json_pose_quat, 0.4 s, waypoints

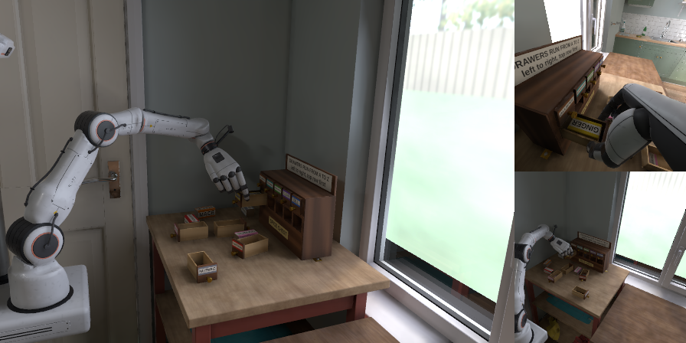R 738 157 136, 46 0 -89, -2 -100 -1, 29, tips 21 32 176, 21 101 178, 9 64 89, -14 60 79, -31 59 73. Base. Camera 192 -1229 600, 39 89 -25, 92 -39 3
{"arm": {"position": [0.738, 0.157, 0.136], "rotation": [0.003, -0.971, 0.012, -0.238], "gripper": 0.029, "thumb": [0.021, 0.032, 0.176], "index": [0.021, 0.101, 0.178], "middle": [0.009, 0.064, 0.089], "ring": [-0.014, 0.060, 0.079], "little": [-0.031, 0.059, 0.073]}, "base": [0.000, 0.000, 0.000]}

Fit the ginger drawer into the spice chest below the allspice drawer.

{"arm": {"position": [0.748, 0.157, 0.137], "rotation": [0.001, -0.972, 0.011, -0.236], "gripper": 0.014, "thumb": [0.024, 0.059, 0.170], "index": [0.025, 0.075, 0.171], "ring": [-0.014, 0.061, 0.079], "little": [-0.030, 0.059, 0.073]}}
